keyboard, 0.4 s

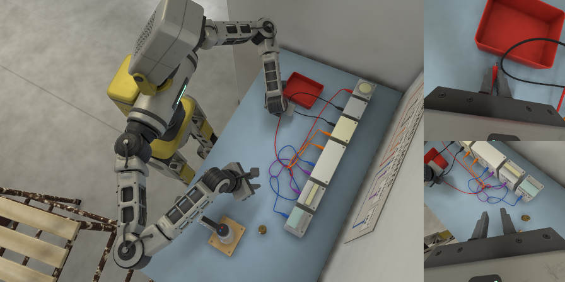R -9 1033 298, 49 84 21, 40 0 -92, 27. L 140 1258 695, 25 86 44, 86 0 -50, 10. Base. Camera 1274, -13 91 40, 99 14 0

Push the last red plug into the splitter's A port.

L> d1 r37 s19 e9 x10
